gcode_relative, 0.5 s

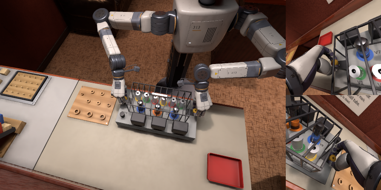R 378 -444 85, 2 9 -100, 98 -18 1, 18, tips 15 29 124, 24 61 125, 6 64 125, -10 43 56, -22 42 50. L 484 -62 103, 0 0 -100, -99 -16 0, 19, tips 15 -31 124, 24 -64 125, 6 -66 125, -10 -42 56, -22 -42 51. Base. Camera 779 -325 854, -48 -2 -88, 4 100 -4

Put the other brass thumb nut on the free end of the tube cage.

T1 G91 G1 X0.0 Y0.0 Z0.0 A0.0 B0.0 C0.0 S31.2
T1 M100 (thumb) -1.3 -16.0 2.4
T1 M100 (index) 0.6 10.0 0.8
T1 M100 (middle) -0.5 13.1 2.7
T1 M100 (ring) 0.1 -1.1 2.1
T1 M100 (little) -0.2 -1.0 2.0
T2 G91 G1 X0.0 Y0.0 Z0.0 A0.0 B0.0 C0.0 S4.2
